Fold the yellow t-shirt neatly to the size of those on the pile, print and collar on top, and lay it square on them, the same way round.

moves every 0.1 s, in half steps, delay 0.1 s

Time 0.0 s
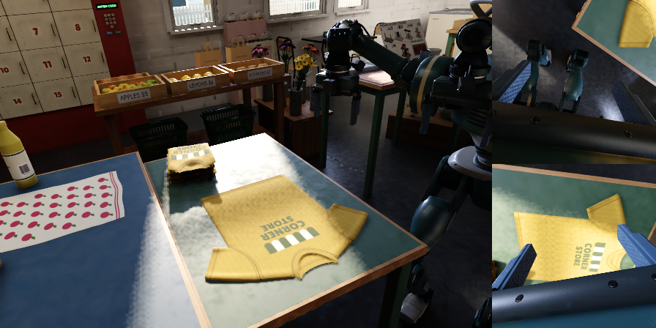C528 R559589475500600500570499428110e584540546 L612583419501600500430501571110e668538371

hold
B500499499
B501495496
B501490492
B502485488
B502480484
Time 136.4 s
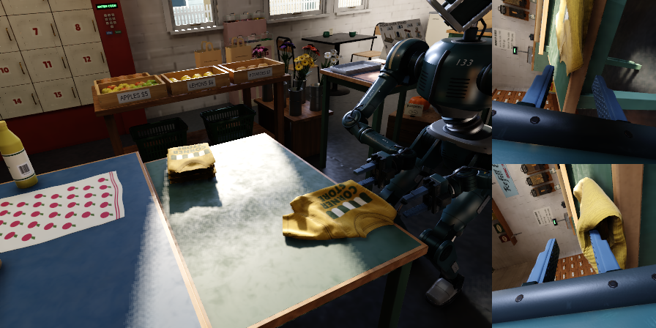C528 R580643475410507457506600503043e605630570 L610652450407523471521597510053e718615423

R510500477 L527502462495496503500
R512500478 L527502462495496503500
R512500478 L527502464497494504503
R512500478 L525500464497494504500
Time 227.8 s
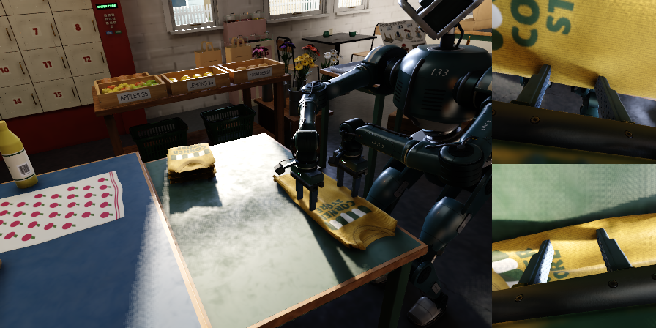C528 R537653461501600501457499590059e555587533 L575653477501600501457500590061e617597415

hold
hold
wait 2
R498502500
R498506500 L500504500500500500503
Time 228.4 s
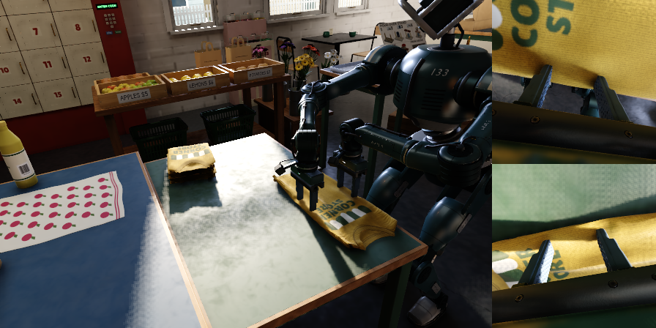C528 R537653461501600501457499590059e555587533 L575653477501600500457501590058e617597415

R500508500 L500508500
R502508500 L500508500
R500508500 L500508500500500500497
R500508500 L500508500
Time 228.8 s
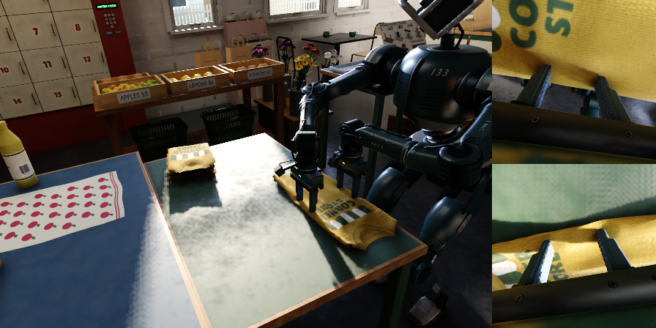C528 R537655461501600501457499590059e555588532 L575654477501600500457501590061e617597415

R500506500 L500506500
R500506500 L500506500
R500506500
R500506500 L500506500
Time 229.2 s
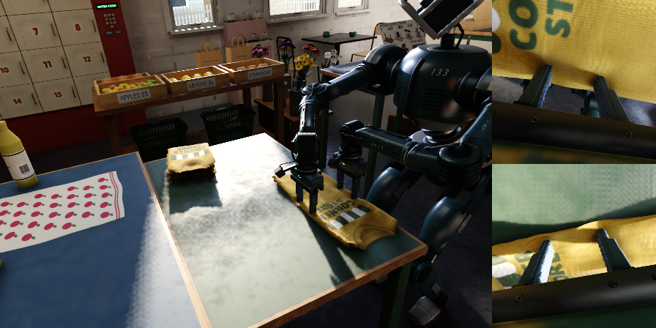C528 R537656461501600501457500590059e556589532 L575655477501600500457501590058e617598416

R500506498500500500497 L500508498502500500497
R500508498 L501508496
R503508496500500500495 L503506494500500500495
R503508496 L503506494
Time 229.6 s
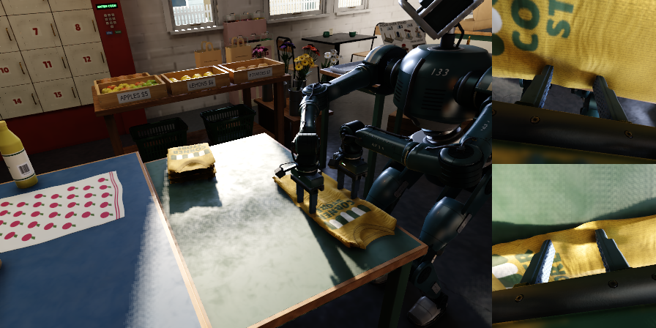C528 R537656460500600500457500590056e556589532 L575655477501600500457500590055e618598415

R503508496500500500495 L503508494500500500496
R503508496 L503508494
R503508496500500498496 L503506494500500498495
R503508494 L503508492
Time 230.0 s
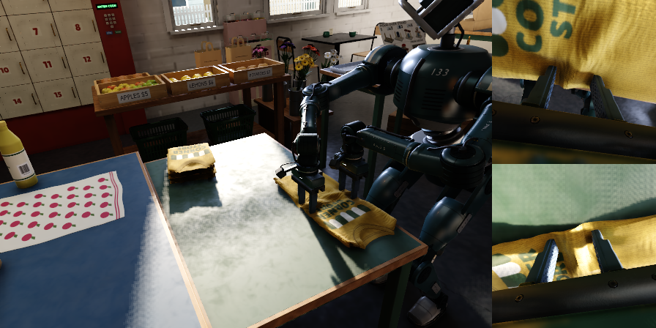C528 R538656460500600500457500590047e556589532 L575655476500600500457500590047e618598414

R503508496502500500495 L503508494500500500496
R503508494 L503508494
R503508496500500500496 L503508494500500500495
R503508496 L503508492
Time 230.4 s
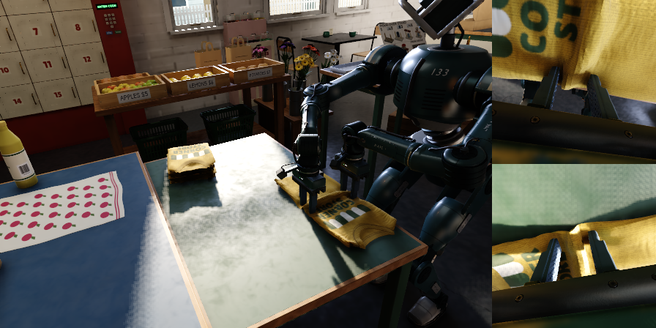C528 R538656459500600501457499590038e557589530 L576655475500600500457500590039e619598414

R501508496500500498495 L503508492500500498496
R503508494 L503508492
R503508496500500500495 L503508494500500498495
R503508496 L505508495
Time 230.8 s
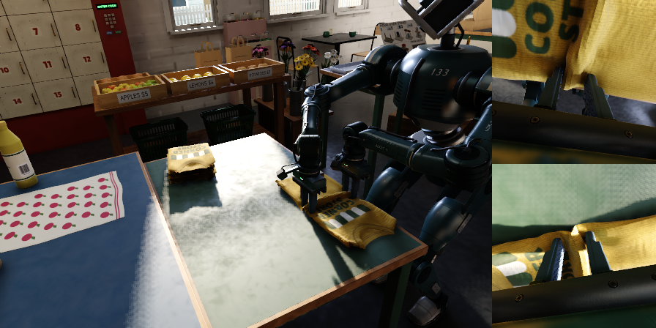C528 R539656458501600500457500590030e557589529 L576655474500600500457500590031e620598413

R503508496502500500495 L505508495500500500495
R503508494 L503508492
R503510496500500500495 L503508492500500498495
R503510496 L503508492
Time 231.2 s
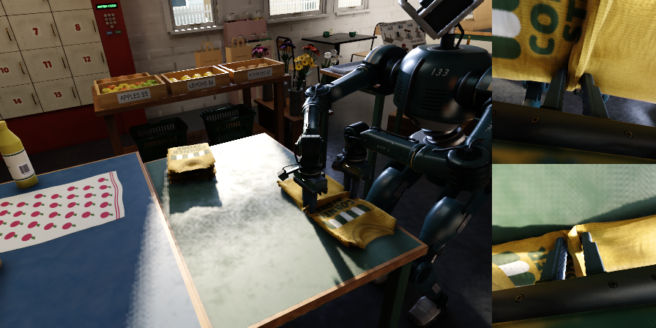C528 R539656457500600501457499590022e558589528 L577655473500600500457500590022e620598412

R503508496500500498495 L503508494500500498495
R503508494 L505508493
R503510494500500500495 L505508493500500500495
R503508494
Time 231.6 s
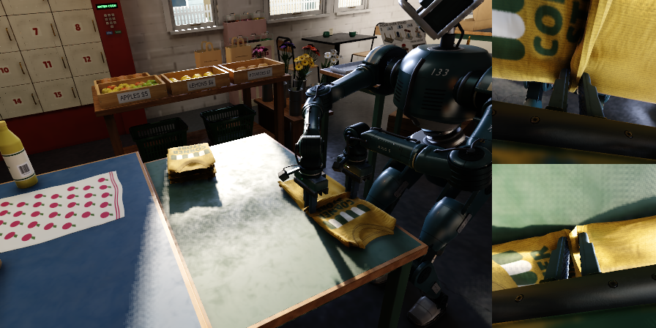C528 R540656456501600500456500590015e558589527 L577655472501600500457500590014e621598411

R503508496500500500495 L503508494498500498497
R503510496
L503508494
R502508498
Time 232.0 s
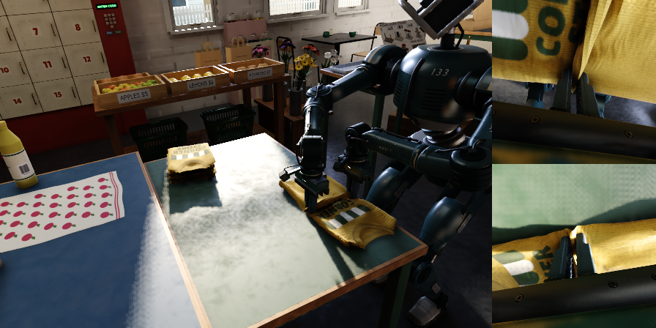C528 R540656455500600500457500590008e559589527 L577655472501600500457500590008e621598411

hold
hold
hold
hold
hold
L503510496
hold
L503508496
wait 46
R503506496 L503506496
R503500494 L503500494
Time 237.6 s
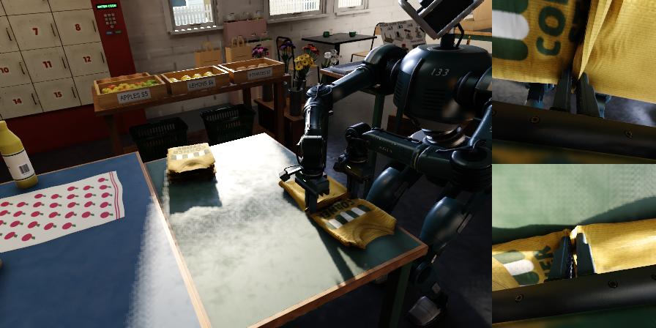C528 R540656455500600500457500590008e559589527 L578655472500600500457500590008e622598411

R503494492 L506494491
R503486492 L506486491500500500500
R503478492 L504478490
R502472490 L503474492
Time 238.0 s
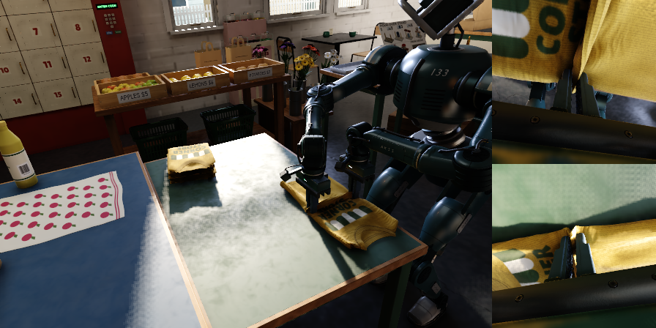C528 R541654454500600501456500590007e559588526 L579653470501600500457501590008e623597409

R504468489 L506468491500498500500
R506464491498502498500 L506464489498498500500
R504462490 L506464491496500499500
R504462490496500497500 L503464492
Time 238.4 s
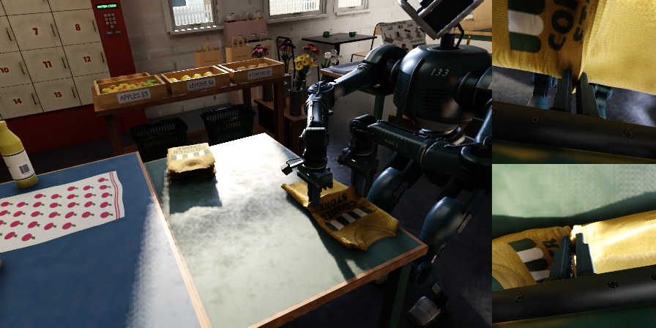C528 R542647452501600500457500590007e560585524 L580647468501600500456501590008e623594407

R506464491 L503464492498500498500
R503462492496500499500 L505462493496500497500
R504462490 L503462492
R503464492498500500500 L503464492498500498500
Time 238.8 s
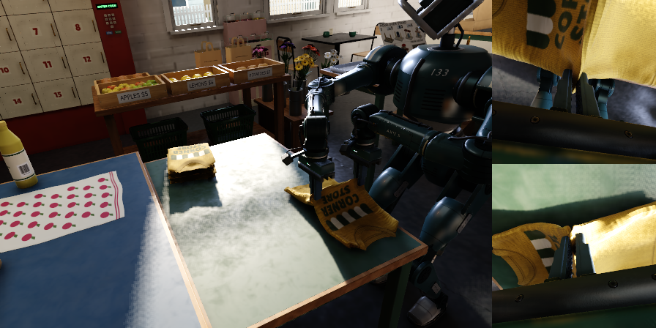C528 R542639449502600497457503590007e559581524 L580638466502600497456503590008e623589407

R503462492496500497500 L503464492496500497500
R503462494 L503462494e494468501
R501462496498500500500 L502462498496500497500e494460499
R501462496496500499500 L502464498e496458499
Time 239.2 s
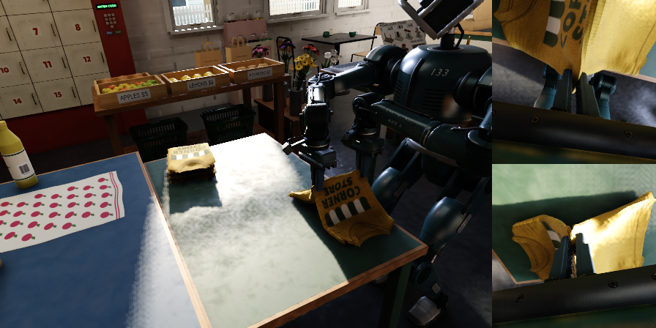C528 R543631448503600495457506590007e559578524 L581630465503600495457506590008e622584406

R500462498496500497500 L500464498496500499500e496458499
R500462498496500497500e499478504 L500462498496500499500e496456501
R502462498496500497500 L500462498496500497500e495452507
R502460498496500499500 L500460498496500497500e497456506
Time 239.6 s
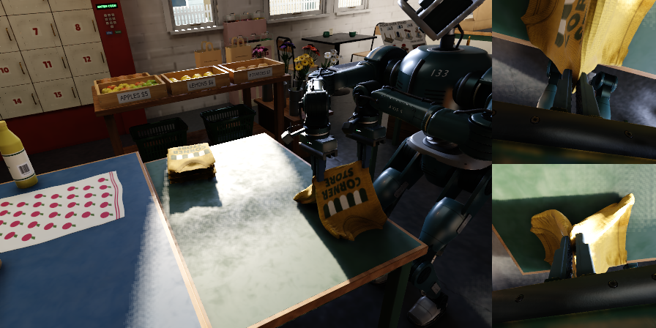C528 R543622447505600493457509590007e559574524 L581622464504600492457509590008e621575407

R502464498494500497500 L502462498496500497500e497462508
R500462498494500497500 L502462498496500497500e498450510
R500462498496500497500 L500464498494502497500e503448507
R500462498496500499500 L500462498e505448509
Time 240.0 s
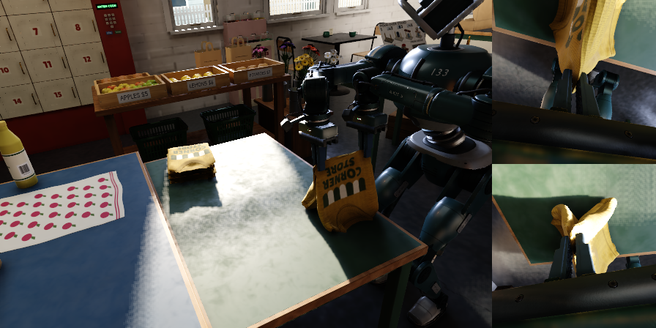C528 R544614447506599489458513590007e559569525 L582613464506599489457512589008e621565408

R500466498496500499500 L500466498496500499500e503462509
R500468500496500497500 L500470500496498499500e498476510
R500474500 L500474500496500497500e498478510
R500478500498500500500 L500478500e501478508
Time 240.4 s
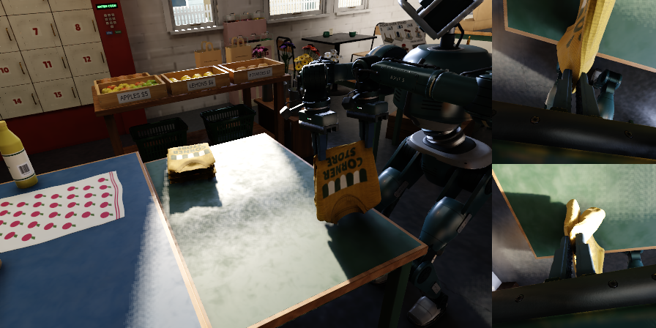C528 R544606446508599486458516589007e559566525 L582606463507599486457516589008e621556410

R500484498 L500484500498500500500e505476505
R500488500498500500500 L502490500498500500500e505478505
R500494500 L500494498e504486503
hold
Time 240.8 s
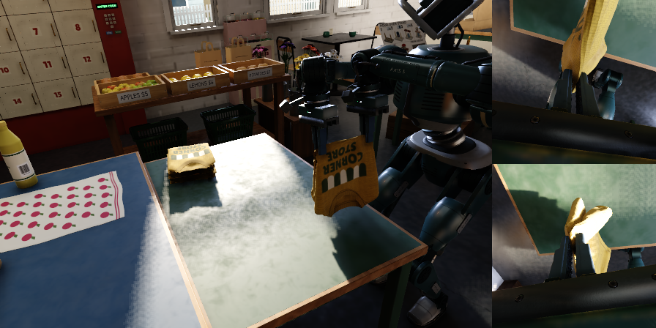C528 R544602446508599485458517589007e559564525 L582602463508598484457517589008e622551411

L500500500
hold
hold
hold
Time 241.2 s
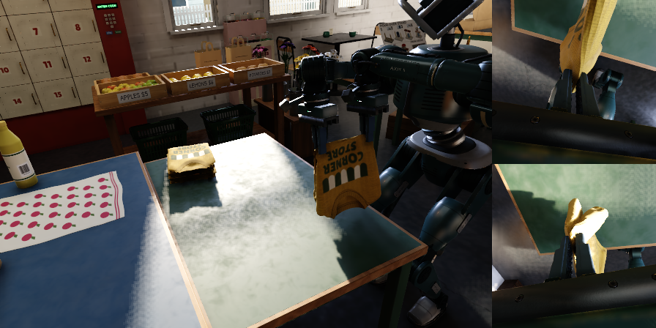C528 R544602446508599485458517589007e559564526 L582602463508598484457518589008e622550411

hold
hold
hold
hold
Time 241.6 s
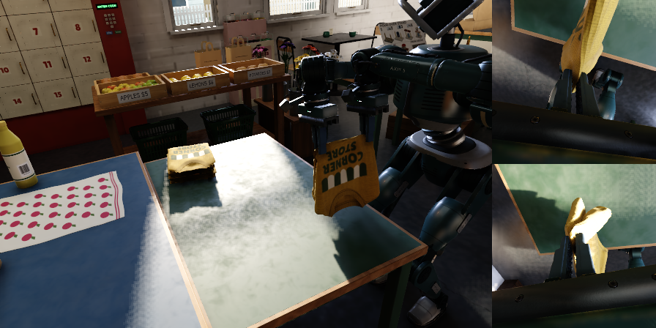C528 R544602446508599485458517589007e559564526 L582602463508598484457518589008e622550411

hold
hold
hold
hold
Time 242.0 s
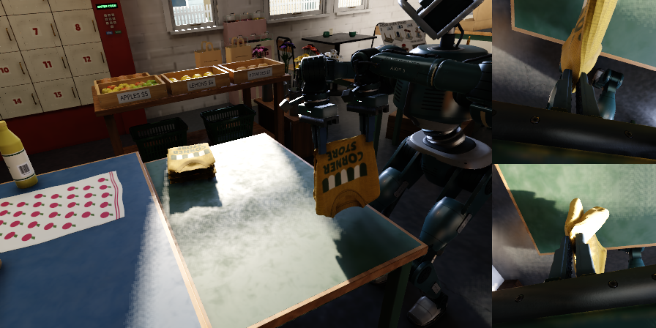C528 R544602446508599485458517589007e559564526 L582602463508598484457518589008e622550411

hold
hold
hold
hold
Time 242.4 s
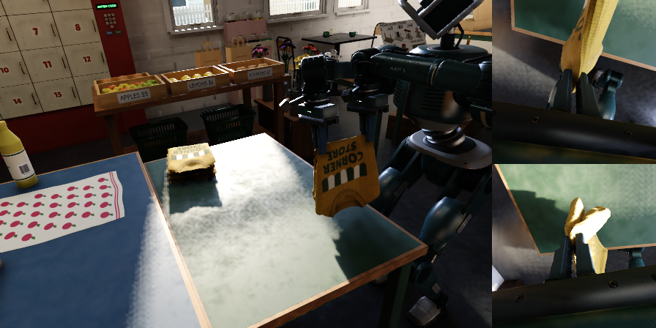C528 R544602446508599485458517589007e559564526 L582602463508598484457518589008e622550411

hold
hold
R500498502500504500500 L500498498500504500500
R497498504498510500500 L503498496500510500500
R497496506498512500500 L503498496500512500500
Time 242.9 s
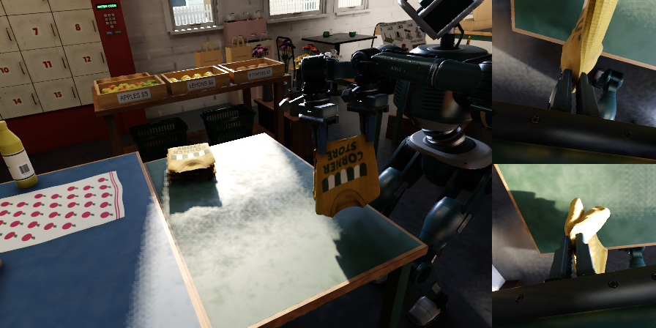C528 R544601447507599484460517590007e559564526 L582602463508598484459518590008e622550411

R497496508500510500500 L500496498498510500500
R494496511500510500500 L501494496498510500500
R493494515498512498500 L501494496498512500500
R493494517498516498500 L501494494498516500500e504494499
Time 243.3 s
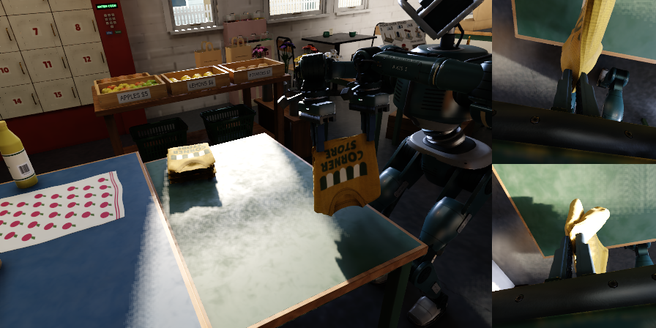C528 R542601449506598483468518593007e557564528 L582601462506598483467518593008e623550411

R493494517500518500500 L501492494498518500500e508484499
R493492519500520500500 L499492494498518500500e512476500
R492490521498520500500 L499492494498520500500e510482500
R492490523498522500500 L499492492498522500500
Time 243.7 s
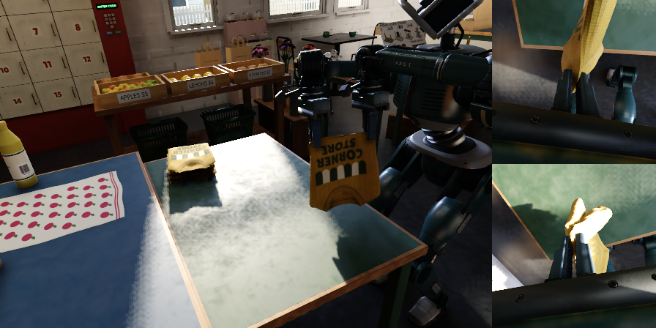C528 R541599453505598481481519596007e555563533 L582599461504598481480520596008e624547411

R494490525498522500500 L499490492498524500500
R494490523498522500500 L497490491498522500500
R494490523498522500500 L495490491498522500500
R496490524498522500500 L495490491498522500500
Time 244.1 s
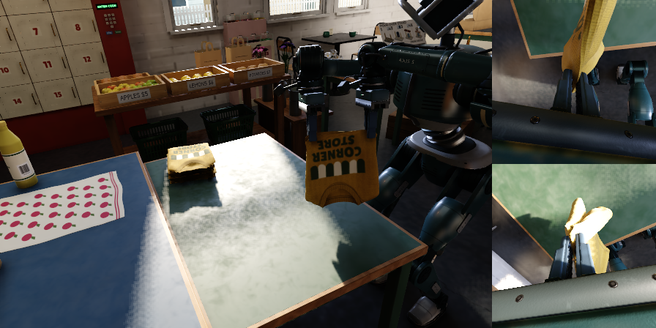C528 R539597458501598479498521598007e552563540 L581597459501598479497521598008e626546410

R496492524498522500500 L497490491498522500500
R498492524498522500500 L495490491496522499500
R498490524500522500500 L493490491496522501500
R498490524500522500500 L493490493498522502500
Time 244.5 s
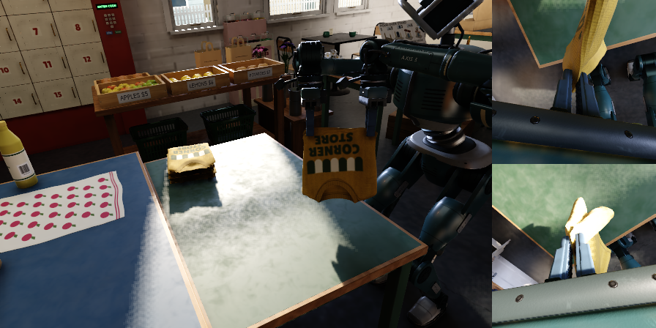C528 R539595463498597478514522596007e550563546 L580595457497597478514523596008e627546409

R498490524498522502500 L493492493498522500500
R498492524498522502500e496490526 L491492492498522500500
R500492524498522500500e497486528 L491490492498522500500
R502490523500522500500e498492524 L492490490498522502500
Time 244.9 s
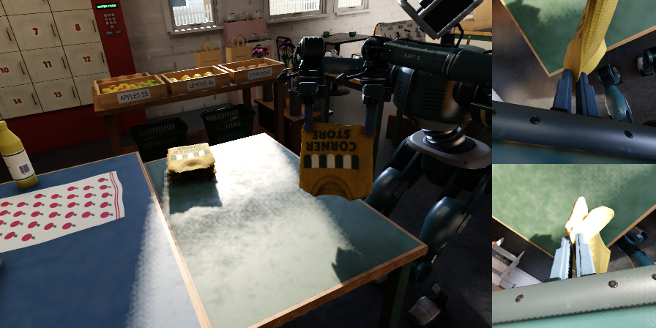C528 R538593468493597477530524592007e549562552 L579593455493597477530524592008e628547408

R502490523500522500500 L491490492498522502500
R502492523498522502500 L489492492498522502500
R502490523498522502500 L489492492498522502500
R502490523500524500500 L489490494498522500500
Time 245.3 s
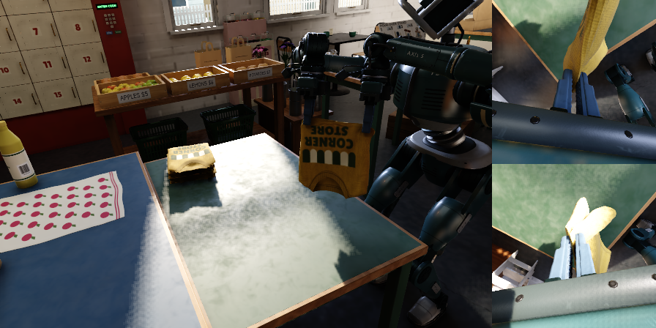C528 R539591473489597477545525585007e548560557 L576591454488597477545525586008e629547407

R502492523500522500500 L489490494498522500500
R504492521498522502500 L487490494498522502500
R506490521498522502500 L487490494498522502500
R506490521500522502500 L487490494498522502500
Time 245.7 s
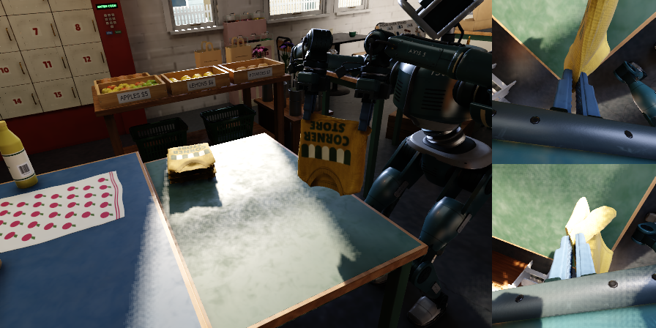C528 R540589478484596479559527576007e548559561 L574589452484596479559527576008e629547407

R504490521500522502500 L485492493498522502500e507496497
R505492519500522500500 L485492495500522502500
R507492519500522500500 L484490497500522502500
R509490520500522502500 L485490495498522502500
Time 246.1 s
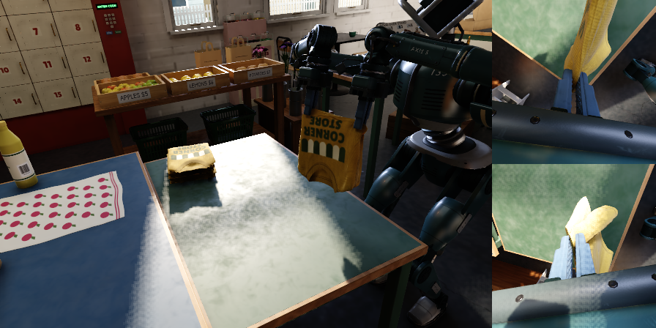C528 R541587483480596481571527565007e548557564 L570587451479596481571528565008e630547406

R509490518498522502500 L485490495498522502500
R507492516498520502500e504484511 L484492497498520502500
R505494515500518502500e504484511 L486492500498518502500
R506492513500516502500e503490505 L488492500500516502500
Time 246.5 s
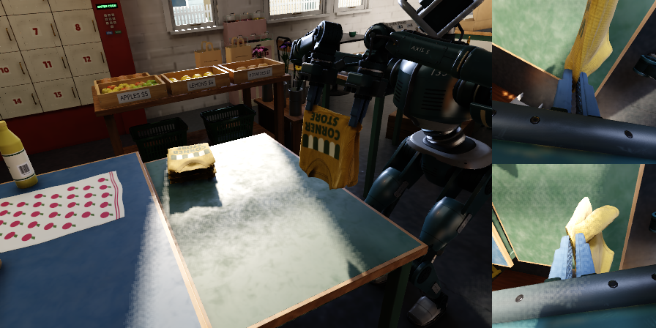C528 R543585486476596483580529552007e549555567 L567585451476596483580529553008e630548406

R506494511500514500500 L488494498500514502500
R505496509500512500500 L490496496500510500500
R503496507500510500500 L492496499500510500500
R503496507502508500500 L494498501498508500500
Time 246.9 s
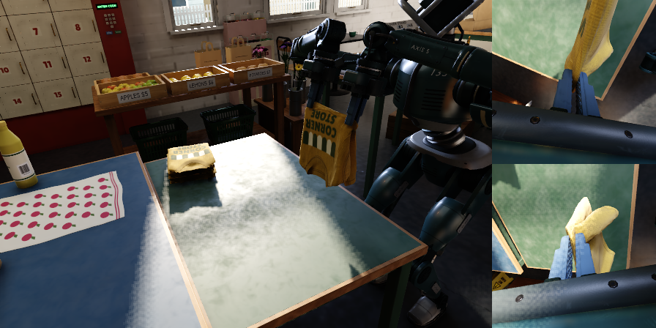C528 R544584488474595486585530544007e549554568 L564584450474595486584530545008e630548406

R503498505502506500500 L496498499498504502500
L498498500500502502500
hold
hold
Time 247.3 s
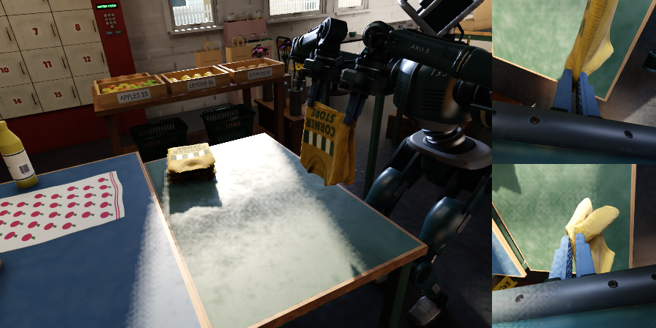C528 R545583489473595487586530541007e550553567 L563583451472595486586531541008e630548406

hold
hold
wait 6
B500498500
B500496500
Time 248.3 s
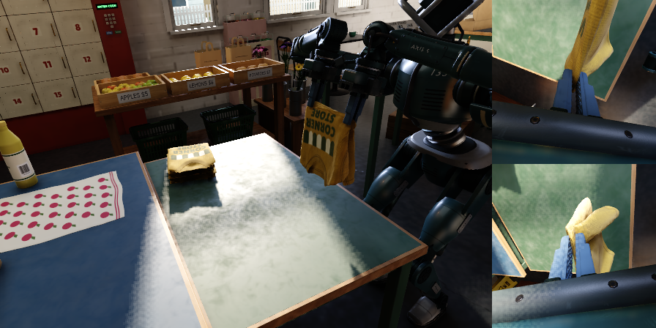C528 R545583489473595487586530541007e550553567 L563583451472595487586531542008e630548406

B500494500
B500491500
B500489500
B500487500
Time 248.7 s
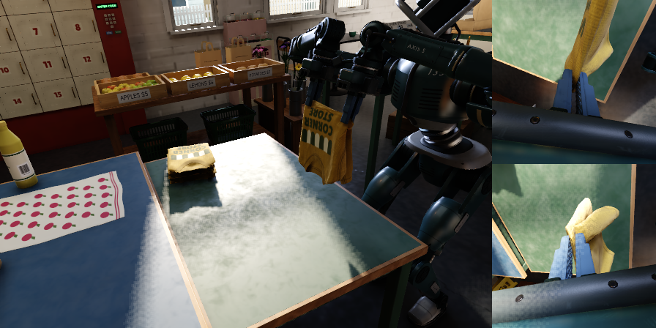C528 R543583492473595487586530541007e548553570 L562583453472595487586531542008e629548408

B500485500
B500482500
B500480500
B500478500
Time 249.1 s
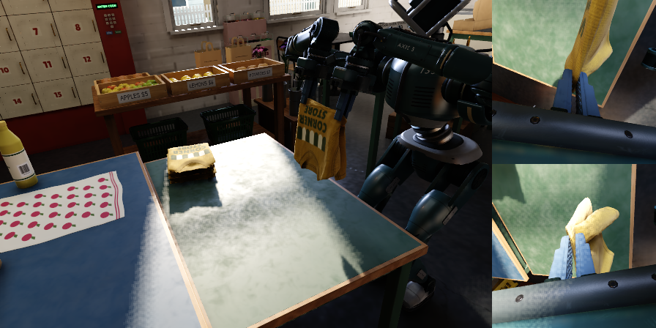C528 R540583498473595487586530541007e546553576 L559583460472595487586531542008e626548414

B500477500
B500475500
B500474499
B500471499
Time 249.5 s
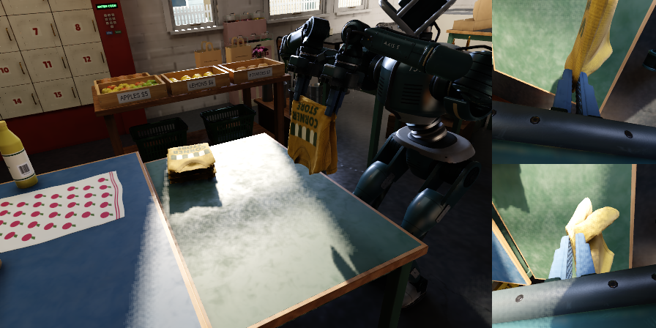C528 R536583508473595487586530541007e541553585 L554583469472595487586531542008e621548423

B500470500
B500468500
B500467500
B500466500
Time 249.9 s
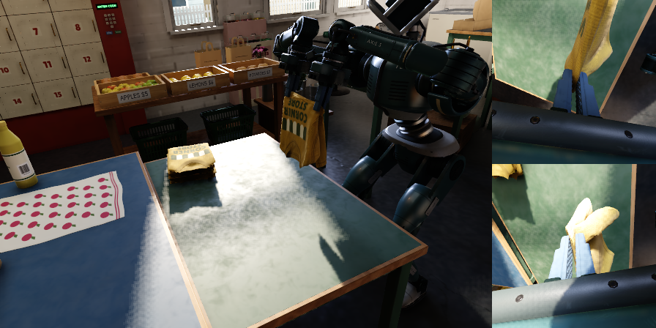C528 R530583520473595487586530541007e535553597 L548583482472595487586531541008e615548435

B500464500
B500463500
B500463500
B500463500
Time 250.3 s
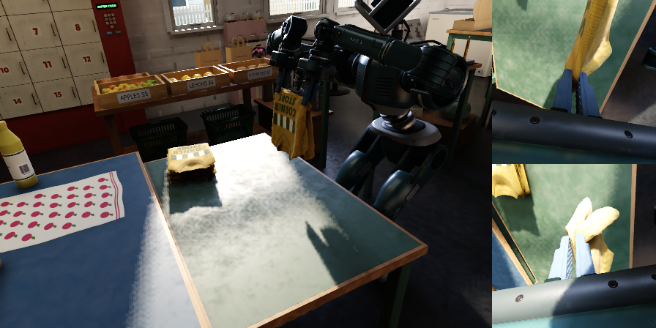C528 R523583535473595487586530541007e528553611 L541583496472595487586531541008e609548449

B499462499
B499461499
B500460500
B501461500
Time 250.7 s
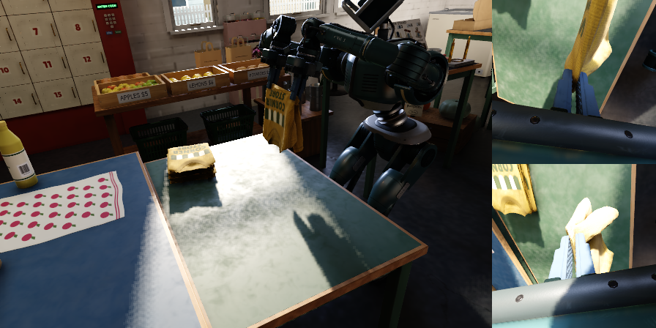C528 R515583551473595487586530541007e521553627 L534583512472595487586531541008e601548465

B500460500
B500461500
B500460500
B500461500
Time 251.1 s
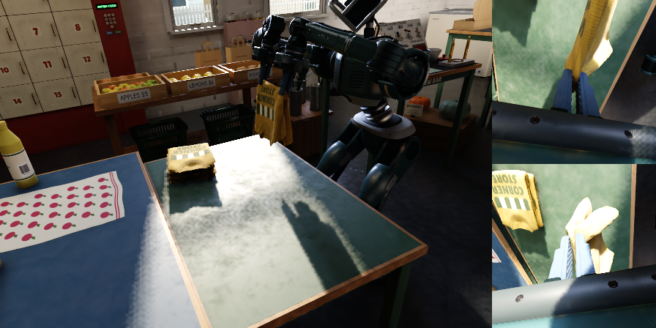C528 R508583566473595487586530541007e514553643 L526583528472595487586531541008e594548481

B500461500
B500462499
B500462499
B500464500
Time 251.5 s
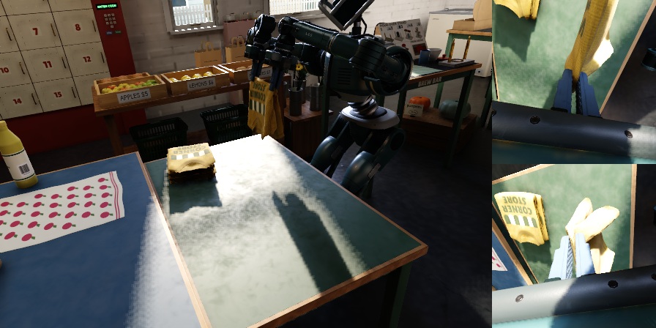C528 R500583582473595487586530541007e506553658 L519583543472595487586531541008e586548496

B500464500
B500465500
B500467500
B500468500
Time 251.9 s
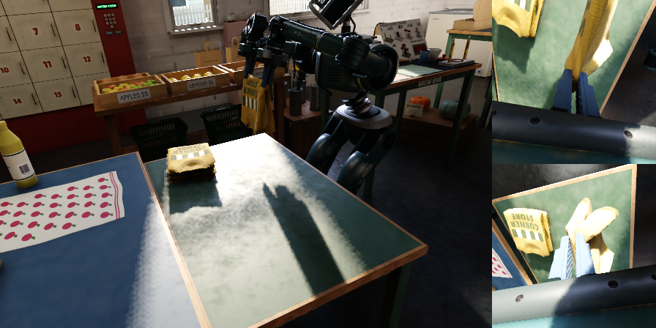C528 R493583596473595487586530541007e499553673 L512583558472595487586531541008e579548511

B500470500
B500471500
B500473500
B500475500
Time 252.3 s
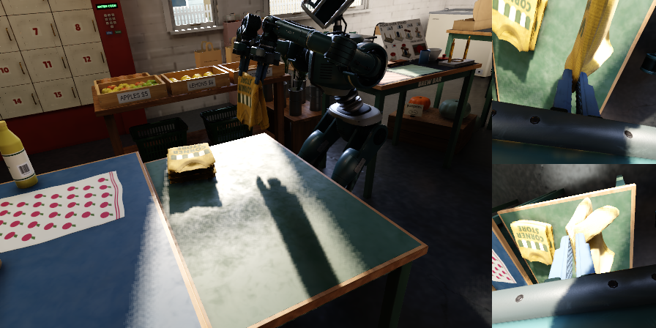C528 R488583607473595487586530541007e493553685 L507583568472595487586531541008e573548523

B500476499
B500478499
B500480500
B500482500
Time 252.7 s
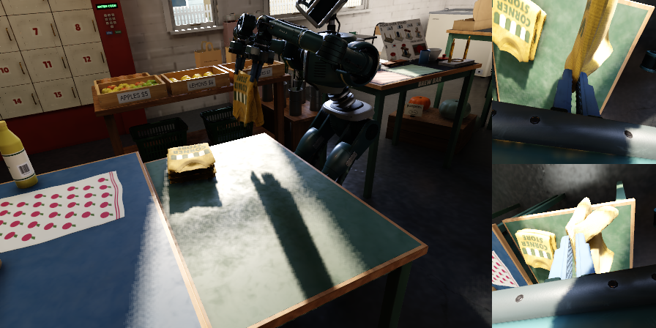C528 R484583617473595487586530541007e489553695 L502583578472595487586531541008e568548533

B500484500
B500487500
B500489500
B500491500
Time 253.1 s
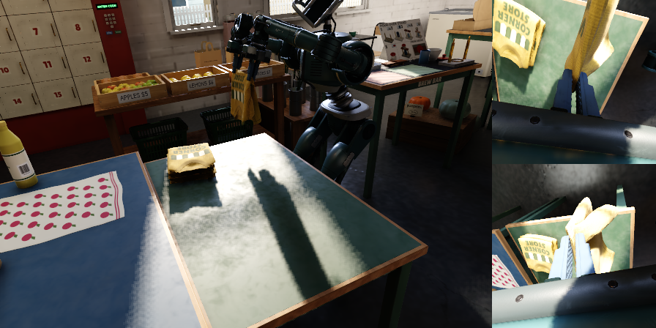C528 R480583624473595487586530541007e486553701 L499583585472595487586531541008e565548539

B500493500
B500495500
hold
B500499501
